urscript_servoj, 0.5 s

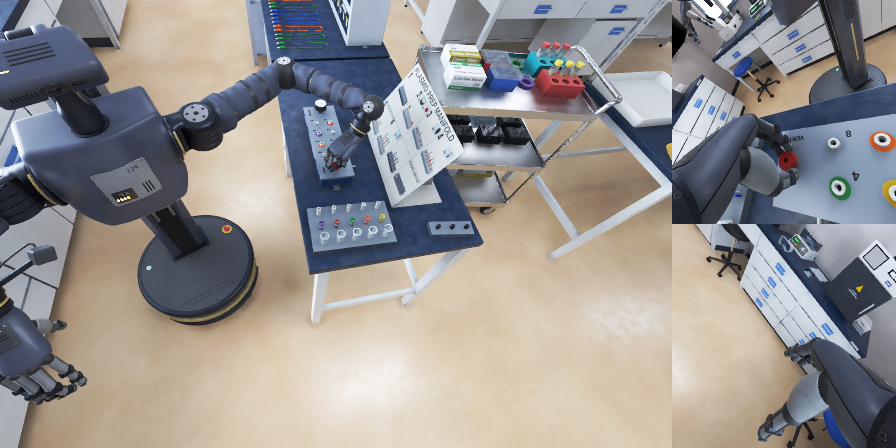R joints 105 53 -70 119 79 -98 62, 484 -200 1034, 0 0 -100, 100 0 0, 96, tips 15 -12 123, 21 106 124, 4 106 125, -13 107 122, -28 104 102. L joints 82 108 -80 86 128 -102 -102, 264 572 877, 0 0 -100, -9 100 0, 23, tips 16 -27 124, 24 -64 125, 6 -65 125, -10 -43 56, -22 -41 51. Torso joints 543. Base. Camera 791 104 1663, -36 36 -86, 58 81 9
servoj([1.8290, 0.9310, -1.2282, 2.0697, 1.3819, -1.7024, 1.0877]) # right
rq_move(0) # right
set_thumb([0.015, -0.012, 0.123]) # right
set_index([0.021, 0.106, 0.124]) # right
set_middle([0.004, 0.106, 0.125]) # right
set_ring([-0.013, 0.107, 0.122]) # right
set_little([-0.028, 0.104, 0.102]) # right
servoj([1.4395, 1.8827, -1.4031, 1.5010, 2.2420, -1.7802, -1.7799]) # left
rq_move(194) # left
set_thumb([0.016, -0.027, 0.124]) # left
set_index([0.024, -0.064, 0.125]) # left
set_middle([0.006, -0.065, 0.125]) # left
set_ring([-0.010, -0.043, 0.056]) # left
set_little([-0.022, -0.041, 0.051]) # left
set_torso([0.543])
set_base([0.000, 0.000, 0.0000])

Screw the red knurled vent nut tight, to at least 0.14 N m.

servoj([1.3989, 2.1549, -1.4221, 1.7703, 2.2277, -1.2281, -1.1110]) # left
rq_move(167) # left
set_thumb([0.015, -0.023, 0.124]) # left
set_index([0.024, -0.070, 0.125]) # left
set_middle([0.006, -0.071, 0.125]) # left
set_ring([-0.010, -0.041, 0.061]) # left
set_little([-0.021, -0.039, 0.058]) # left
set_base([0.000, 0.000, 0.0001])
